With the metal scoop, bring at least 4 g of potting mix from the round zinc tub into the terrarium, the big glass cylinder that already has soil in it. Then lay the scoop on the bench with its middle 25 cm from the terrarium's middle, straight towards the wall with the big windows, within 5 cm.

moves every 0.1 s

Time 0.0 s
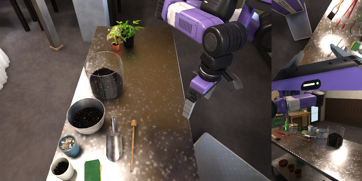C549 R554628347500600500427500431110e534577428

R501499500500500500494
R493504503499502500500e503497509
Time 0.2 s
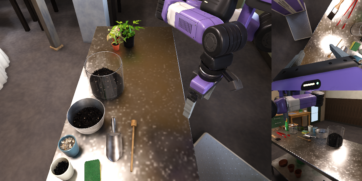C549 R554628347500600500427500431104e534577427

R481512507497504499490e508495522
R468520512496507499500
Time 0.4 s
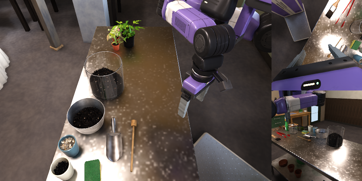C549 R548632348501600498425499434095e536576432

R457526515494510498490
R451529516493511498500
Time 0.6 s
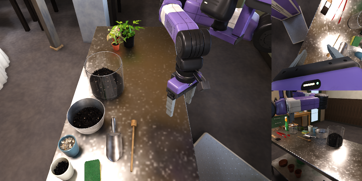C549 R538638352503600493419498441085e538581439

R450531517493511499490
R449531517493511500500
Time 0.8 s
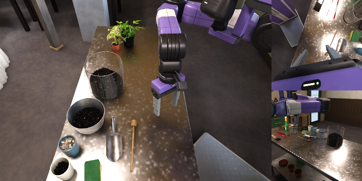C549 R527646355503599487415496448075e540588445

R448531517493512500490
R449531517493512501500
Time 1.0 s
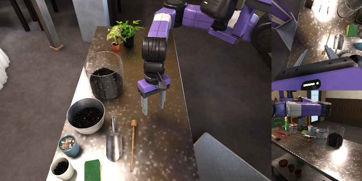C549 R515653359503598482410494456065e543594450

R449530516493512501490
R448530516493512501500
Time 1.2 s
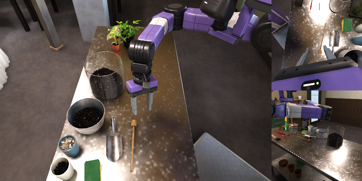C549 R504660362501597477407492464055e545600452

R447531517493512501490
R448530517493512502500
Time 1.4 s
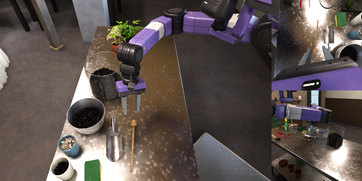C549 R492667366498596472404491473045e546605452

R449529516493512503495
R455525513494510503500
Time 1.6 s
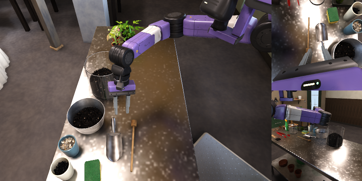C549 R481673370494594467402488482040e546610452

R464520510495508502500
R478511506497505502500
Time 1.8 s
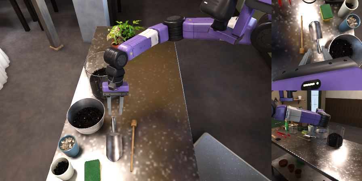C549 R474678372492593465402487488040e546613450

R491503502
R499498499500501501500
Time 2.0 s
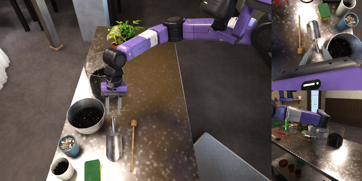C549 R473678372491593464402486488040e546614449

hold
R501498499500500500496
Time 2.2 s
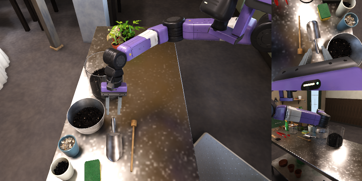C549 R473678372491593464402486489040e546614449

R498505499
R495516497
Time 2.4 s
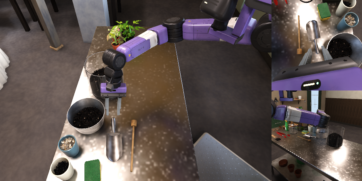C549 R472680372491593464402487489036e546614449

R495528496500499501500e500518488
R497537498
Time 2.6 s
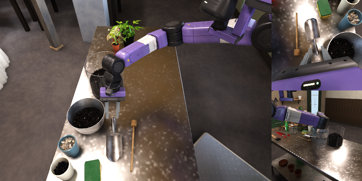C549 R471688371491593464402486488036e546617446

R500538499
R501533500
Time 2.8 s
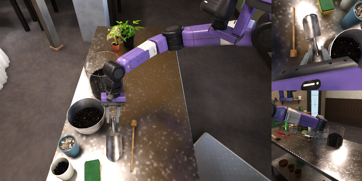C549 R471696371491593464402486488036e546622444

R501524501
R501516501
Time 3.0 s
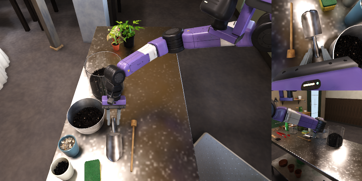C549 R471701371491593464402486488036e547625443

R501508500
hold
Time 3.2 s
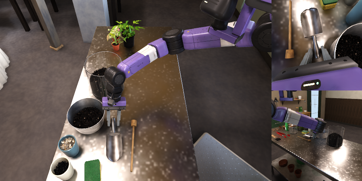C549 R471703371491593464402486488036e547626442

hold
R501498500500500500464
hold
